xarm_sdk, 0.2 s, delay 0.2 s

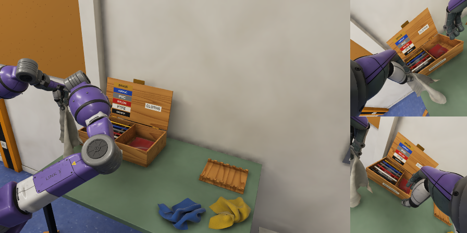R 561 -151 302, 6 3 -100, 100 7 7, 40, tips 15 19 125, 21 74 126, 4 74 125, -13 74 121. L 562 33 304, 7 -1 -100, -99 9 -7, 0, tips 16 -40 125, 21 -51 126, 4 -48 126, -13 -47 122. Base. Camera -154 -777 787, 83 32 -46, 39 -92 6
right.set_servo_cartesian([560.9, -151.4, 302.5, 176.2, -1.7, 94.0])
right.set_gripper_position(356)
right.move_thumb(15.1, 19.1, 124.6)
right.move_index(21.1, 74.2, 125.5)
right.move_middle(4.0, 74.4, 125.4)
right.move_ring(-12.6, 74.5, 121.4)
left.set_servo_cartesian([562.1, 32.7, 304.2, -176.1, -0.5, -95.4])
left.set_gripper_position(0)
left.move_thumb(15.5, -40.0, 124.9)
left.move_index(21.3, -50.8, 125.8)
left.move_middle(3.8, -47.5, 125.8)
left.move_ring(-12.6, -47.0, 121.5)
base.move(0.0, 0.0, 0.0)

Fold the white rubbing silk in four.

right.set_servo_cartesian([556.0, -178.3, 301.6, 176.1, -13.4, 88.6])
right.set_gripper_position(355)
right.move_thumb(14.9, 18.3, 124.3)
right.move_index(21.0, 74.3, 125.6)
right.move_middle(4.1, 74.7, 125.6)
right.move_ring(-13.2, 74.0, 121.9)
left.set_servo_cartesian([561.9, 31.2, 318.4, -175.2, -0.2, -98.8])
left.move_thumb(16.5, -52.9, 120.5)
left.move_index(20.2, -42.3, 123.0)
left.move_middle(4.4, -43.3, 123.5)
base.move(0.1, -0.2, 0.0)
